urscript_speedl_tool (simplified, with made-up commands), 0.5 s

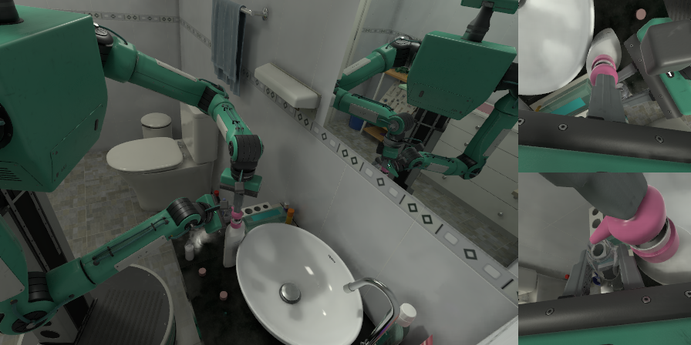R -14 673 660, 58 53 62, 43 44 -79, 30. L 10 595 608, -2 100 -7, -97 0 23, 0. Base. Camera 852, 8 60 80, 99 -13 0

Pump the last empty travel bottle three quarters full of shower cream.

right: speedl(in_tool([0.000, 0.000, -0.001, 0.00, 0.00, 0.00]), a=5)
right: rq_move(197)
left: speedl(in_tool([-0.001, 0.000, 0.004, 0.00, 0.00, 0.00]), a=5)
left: rq_move(255)
set_base([0.000, 0.000, 0.000])
